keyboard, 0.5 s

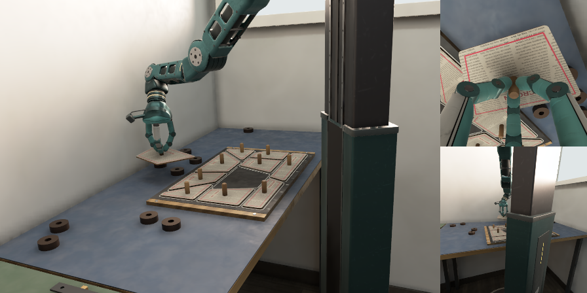R -221 358 1307, -1 100 6, 1 -6 100, 8, tips 0 -12 151, 11 6 151, -11 6 152. Base. Camera 1287, -2 27 96, 100 6 0

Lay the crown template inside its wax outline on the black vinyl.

> d38 f4 w43 i2 q34 l1 z2
